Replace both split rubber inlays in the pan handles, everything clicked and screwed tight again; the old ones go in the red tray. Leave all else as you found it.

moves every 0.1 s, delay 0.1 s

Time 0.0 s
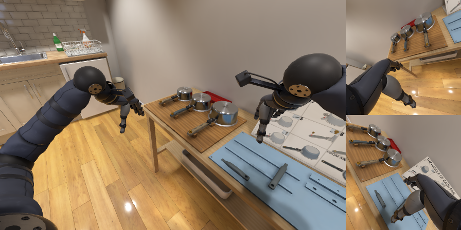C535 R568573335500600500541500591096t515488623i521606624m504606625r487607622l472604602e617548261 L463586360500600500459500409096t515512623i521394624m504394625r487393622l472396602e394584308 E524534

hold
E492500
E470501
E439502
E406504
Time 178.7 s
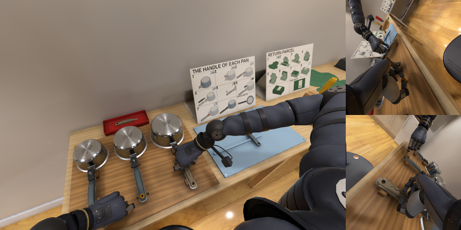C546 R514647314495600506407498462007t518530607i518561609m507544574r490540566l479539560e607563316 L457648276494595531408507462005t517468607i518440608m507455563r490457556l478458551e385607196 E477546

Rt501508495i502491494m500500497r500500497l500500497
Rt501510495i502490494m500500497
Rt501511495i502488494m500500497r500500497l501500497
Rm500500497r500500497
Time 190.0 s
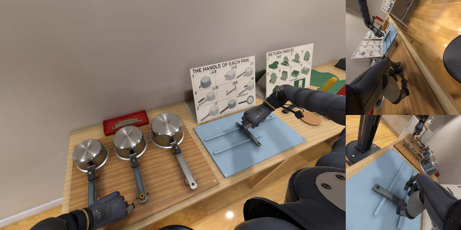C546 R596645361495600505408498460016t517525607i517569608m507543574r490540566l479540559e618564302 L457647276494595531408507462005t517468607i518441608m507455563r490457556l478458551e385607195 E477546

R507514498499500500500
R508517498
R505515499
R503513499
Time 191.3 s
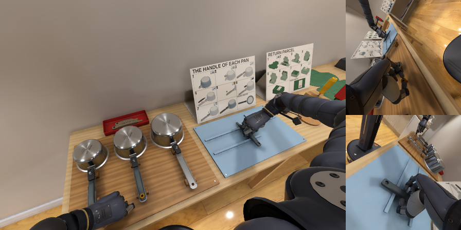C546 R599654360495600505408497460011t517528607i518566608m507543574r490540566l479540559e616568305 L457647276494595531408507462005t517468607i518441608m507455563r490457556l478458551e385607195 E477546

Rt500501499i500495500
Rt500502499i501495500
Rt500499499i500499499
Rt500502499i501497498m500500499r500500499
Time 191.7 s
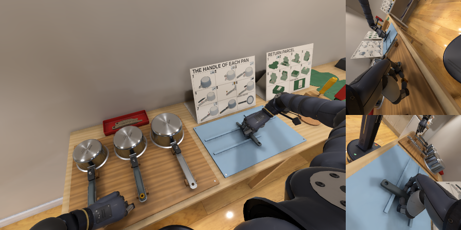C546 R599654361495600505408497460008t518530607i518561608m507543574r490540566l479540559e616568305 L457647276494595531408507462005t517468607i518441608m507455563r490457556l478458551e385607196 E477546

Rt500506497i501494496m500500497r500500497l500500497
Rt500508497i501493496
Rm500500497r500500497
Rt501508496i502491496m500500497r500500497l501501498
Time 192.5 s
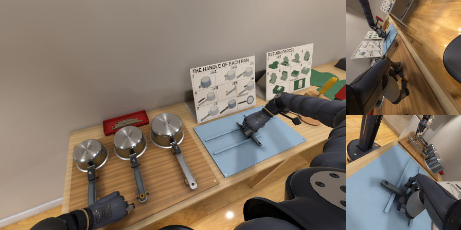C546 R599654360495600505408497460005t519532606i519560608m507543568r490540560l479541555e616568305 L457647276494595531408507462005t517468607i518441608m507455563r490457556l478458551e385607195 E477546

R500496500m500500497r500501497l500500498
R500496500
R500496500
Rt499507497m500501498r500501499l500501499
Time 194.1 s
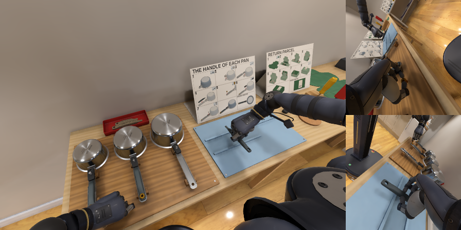C546 R574642343498600501408498461005t518532607i518559608m507545562r490543556l478542551e625559292 L457647276494595531408507462005t517468607i518441608m507455563r490457556l478458551e385607195 E477546

R458495472498501500500
R457496471498501500500
R458495471498501500500
R458495471498500499500
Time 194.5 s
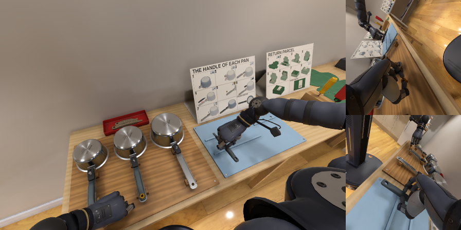C546 R556640331499600497408498462005t518532607i518559608m507545562r490543556l478542551e625559292 L457647276494595531408507462005t517468607i518441608m507455563r490457556l478458551e385607195 E477546

R457495472498500499500
R457496472498501500500e491506516
R458496471498501500500e488506518
R458495472498500500500e486507521
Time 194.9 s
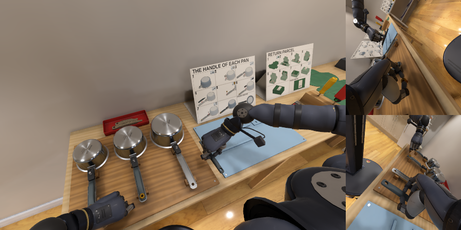C546 R538638319500600494407498463005t518532607i518559608m507545562r490543556l478542551e622561297 L457647276494595531408507462005t517468607i518441608m507455563r490457556l478458551e385607195 E477546

R460496472497500500500
R464498475498501500500
R475505483499501500500
R487511491
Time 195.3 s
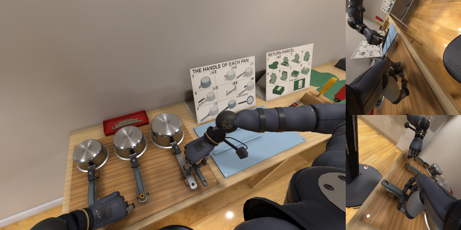C546 R521637307501600491407497463005t518532607i518559608m507545562r490543556l478542551e615565306 L457648276494595531408507462005t517468607i518441608m507455563r490457556l478458551e385607195 E477546

R496509497
hold
R500500500500500500500
R500500500
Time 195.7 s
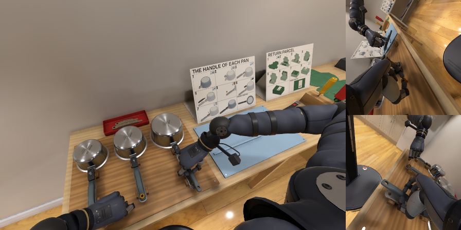C546 R518640305501600491407497463005t518532607i518559608m507545562r490543556l478542551e612568309 L457648276494595531408507462005t517468607i518441608m507455563r490457556l478458551e385607195 E477546

hold
hold
R499507502499501500500
R497514504
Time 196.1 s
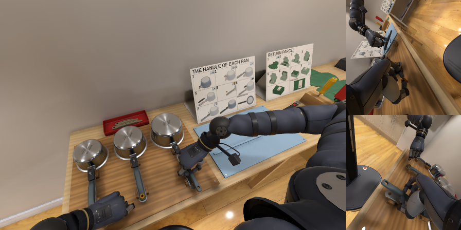C546 R518641305501600491407497463005t518532607i518559608m507545562r490543556l478542551e612568309 L457648276494595531408507462005t517468607i518441608m507455563r490457556l478458551e385607195 E477546

R496514507 Lt499495497
R495508509
R495503510501500500500
R496502510502500500500
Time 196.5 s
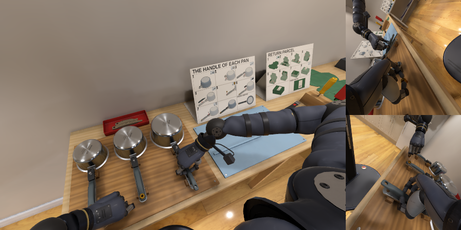C546 R516645308501599490407497464005t518532607i518559608m507545562r490543556l478542551e610570311 L457648276494595531408507462005t516468607i518440608m507455563r490457556l478458551e385607195 E477546

R497502509503500501500
R497502508503500501500
R498502506503500501500
R498501503503500502500
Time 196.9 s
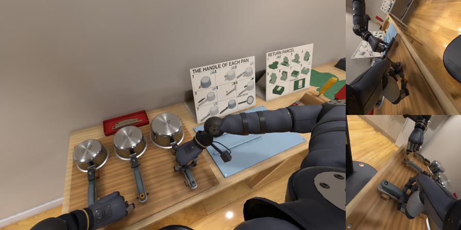C546 R514646312500600494407498464005t518532607i518560608m507545562r490543556l478542551e608571312 L457648276494595531408507462005t516468607i518440608m507455563r490457556l478458551e385607195 E477546

R499501501503500502500
R500501500
R500501500502501501500
R500501500503500501500
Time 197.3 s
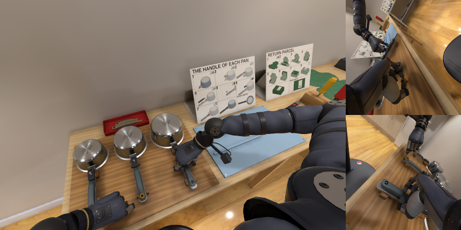C546 R514647312498600497407497464005t518532607i518560608m507545562r490543556l478542551e609571312 L457648276494595531408507462005t516468607i518440608m507455563r490457556l478458551e385607196 E477546

hold
R501501500502500500500
R500501500502500501500
R500501500502500501500
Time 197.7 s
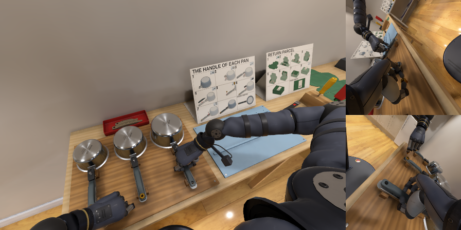C546 R514647312497600501407497464006t518532607i518560609m507545562r490543556l478542551e609571311 L457648276494595531408507462005t516468607i518440608m507455563r490457556l478458551e385607195 E477546

R500501500502500501500
R500501499502500501500
hold
hold
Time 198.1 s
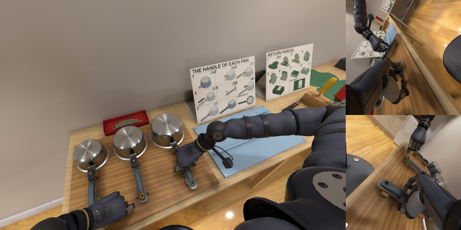C546 R514648312495600503407497464006t518532607i518560609m507545562r490543556l478542551e610571311 L457648276494595531408507462005t516468607i518440608m507455563r490457556l478458551e385607195 E477546

hold
Rt500504498i501495497
R500498501t500501500i500499500
R499492503501500500500t500498500i500501500
R498488506502499500500t500497500i500503500
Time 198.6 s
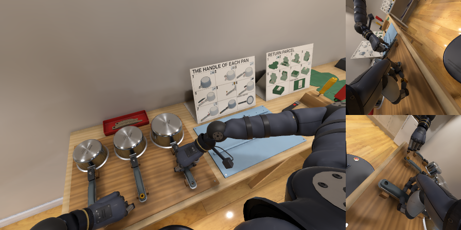C546 R514647312495600503407497464007t518531607i518560609m507545562r490543556l478542551e610571310 L457648276494595531408507462005t516468607i518440608m507455563r490457556l478458551e385607195 E477546

R499491504t500496501i500504500
Rt499498500i499504500m500499505r500498504l501498502
Rt499500499i499503499m500498507r500499503l500499503
R500500500m500499508r500498507l501498506
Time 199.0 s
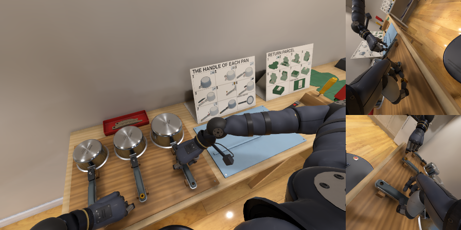C546 R514644314495600505407498463012t518528608i518565609m507544565r490542558l478541552e611570310 L457648276494595531408507462005t516468607i518440608m507455563r490457556l478458551e385607195 E477546

Ri500500499m500500506r500499504
Rm500500505l500500503
Rr500500502l500500502
Rr500500502l500500502
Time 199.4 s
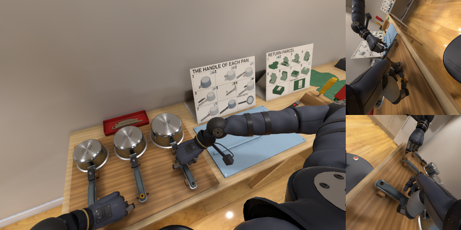C546 R514644314495600505407498463011t517529606i517565608m507544573r490541562l478540557e611570310 L457648276494595531408507462005t516468607i518440608m507455563r490457556l478458551e385607195 E477546

Rt500504500i500496500r500499503
Rt500505500i500495500
R500499500
R500500501498499501500i500495500 Lt501495497
R500500501496499502500i500495500
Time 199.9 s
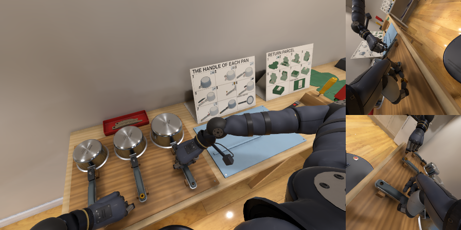C546 R514644314495600505407498463005t517533606i518561608m507543574r490540566l478539559e611570310 L457648276494595531408507462005t516468607i518440608m507455563r490457556l478458551e385607195 E477546

R501501501496500502500t500502500i500495500
R501501501497500502500t500503500i500495500
Rt500503500i500495500
R500501500499500500500t500503500i500495500
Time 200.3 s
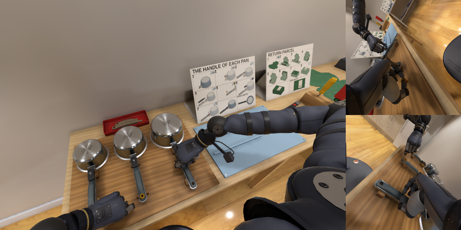C546 R514644314492600500408493462000t517535607i519555608m507543574r490540566l478539559e611570310 L457648276494595531408507462005t517468607i518441608m507455563r490457556l478458551e385607195 E477546

R500506499t500503500i500497500
R500512499t500503500
R500514500t500504500
R501515500i500500501e495503504
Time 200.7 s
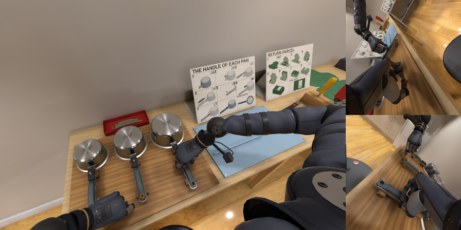C546 R514646314492600499408492463000t517538606i519551607m507543574r490540566l478539559e610571311 L457648276494595531408507462005t517468607i518441608m507455563r490457556l478458551e385607196 E477546

R501516500
Rt500503501
Rt500502501
hold
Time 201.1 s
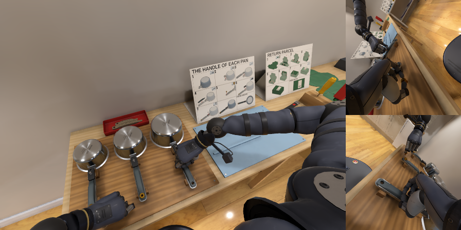C546 R513647315492600500408492463000t517538605i520552605m507544574r490540566l478539559e610571312 L457648276494595531408507462005t517468607i518441608m507455563r490457556l478458551e385607196 E477546

R501512499t500494502i498510503 L500498502
R501503499t500491502i498514503 L502489506
R501492499t500490503i497516504 L504480511499500500500
R500479500t500491504i498510503 L510478523498500499500
